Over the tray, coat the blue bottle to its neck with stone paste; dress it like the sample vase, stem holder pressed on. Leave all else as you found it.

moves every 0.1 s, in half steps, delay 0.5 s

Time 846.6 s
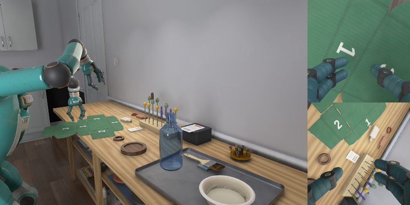C512 R424533547529582549520444581050t500466646i512533647m488533647e413514447 L372596593500600500430500429036t500527646i512475647m488475647e321523647

R446474557506504485500e469448561
R452476548506504485500e465452555
R457478543507504487500e465454543
R461486536507502489500e469464536
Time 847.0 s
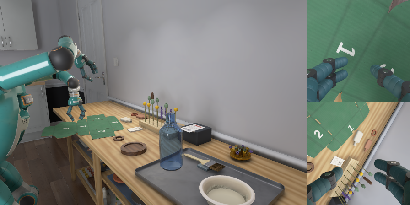C512 R411524567540576552518438577050t500466646i512533647m488533647e411500466 L372596593500600500430500429036t500527646i512475647m488475647e321523647

R467484529505502489500e470468532
R475490521504502491500e478480526
R482492516504502493500e482482516
R489496510e487488511
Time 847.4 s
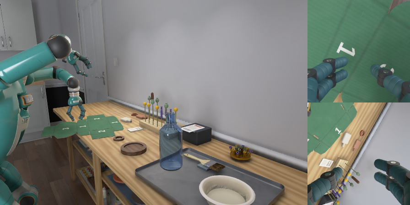C512 R400518579550568553513433573050t500466646i512533647m488533647e404488480 L372596593500600500430500429036t500527646i512475647m488475647e321523647

R495498505500500498500e493492504
Re500500500
hold
hold
